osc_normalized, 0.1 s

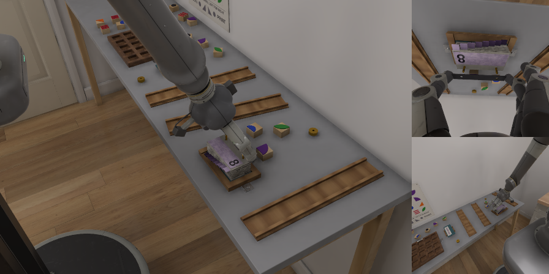R 579 -178 86, 40 7 -91, -14 99 1, 114, tips 0 -72 176, 30 95 177, 0 65 179, -30 100 175. Camera 297 -844 723, 23 72 -66, 93 -36 -7

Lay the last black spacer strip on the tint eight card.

[-0.004, 0.005, -0.006, 0.000, 0.000, 0.000, -0.30, 0.000, 0.000, 0.000, 0.000, 0.000, 0.000, 0.000, 0.000, 0.000, 0.000, 0.000, 0.000]
